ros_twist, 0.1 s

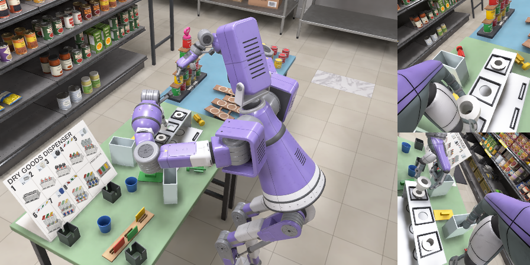R 518 -243 311, 0 0 -100, 64 77 0, 35, tips 15 12 124, 15 81 125, 6 44 74, -10 40 66. L 510 -11 210, -32 -16 -93, -81 56 17, 25, tips 15 -19 124, 16 -73 125, 6 -45 62, -10 -43 55. Base. Camera -240 1123 1248, 34 -69 -63, -89 -46 3

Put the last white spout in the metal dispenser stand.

right_twist: {linear: {x: 0.000, y: 0.000, z: 0.000}, angular: {x: 0.00, y: 0.00, z: 0.00}}
right_gripper: {position: 0.035}
right_thumb: {thumb_x: 0.000, thumb_y: 0.000, thumb_z: 0.000}
right_index: {index_x: 0.000, index_y: 0.000, index_z: 0.000}
right_middle: {middle_x: 0.000, middle_y: 0.000, middle_z: 0.000}
right_ring: {ring_x: 0.000, ring_y: 0.000, ring_z: 0.000}
left_twist: {linear: {x: 0.038, y: -0.194, z: -0.048}, angular: {x: 0.02, y: -0.03, z: -0.23}}
left_gripper: {position: 0.010}
left_thumb: {thumb_x: 0.000, thumb_y: 0.000, thumb_z: 0.000}
left_index: {index_x: 0.000, index_y: 0.000, index_z: 0.000}
left_middle: {middle_x: 0.000, middle_y: 0.000, middle_z: 0.000}
left_ring: {ring_x: 0.000, ring_y: 0.000, ring_z: 0.000}
cmd_vel: {linear: {x: 0.000, y: 0.000}, angular: {z: 0.00}}
